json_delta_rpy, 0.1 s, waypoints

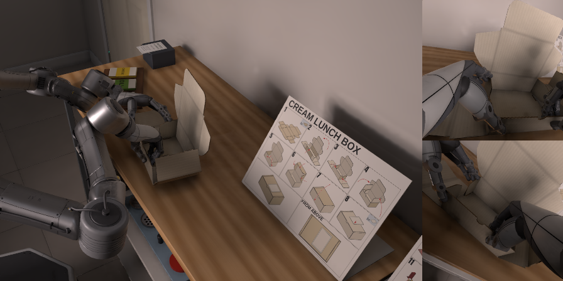R 581 -60 59, -1 0 -100, 98 21 -1, 1, tips 17 41 134, 24 60 136, 6 57 135, -11 54 131. L 628 86 72, 19 -75 -64, -98 -20 -6, 104, tips 8 13 132, 25 -116 134, 7 -115 135, -11 -115 130. Base. Camera 418 -1110 920, 26 75 -60, 94 -33 0

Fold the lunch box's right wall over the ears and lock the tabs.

{"right": {"position": {"x": 0.5, "y": 0.2, "z": 0.0}, "thumb": {"thumb_x": 0.0, "thumb_y": -0.5, "thumb_z": -0.5}, "index": {"index_x": -0.1, "index_y": -1.0, "index_z": -0.3}, "middle": {"middle_x": 0.0, "middle_y": 1.5, "middle_z": 0.0}, "ring": {"ring_x": 0.0, "ring_y": 0.1, "ring_z": -0.1}}, "left": {"position": {"x": -0.6, "y": -0.4, "z": -4.2}, "rotation": {"roll": 0.0, "pitch": 1.9, "yaw": 0.1}, "thumb": {"thumb_x": 0.4, "thumb_y": -0.8, "thumb_z": 0.2}, "index": {"index_x": -6.0, "index_y": 3.3, "index_z": 0.1}, "middle": {"middle_x": 1.0, "middle_y": 1.0, "middle_z": -0.2}, "ring": {"ring_x": 0.0, "ring_y": 0.5, "ring_z": 0.5}}, "base": {"forward": 0.0, "left": -0.7, "turn_left": 0.0}}
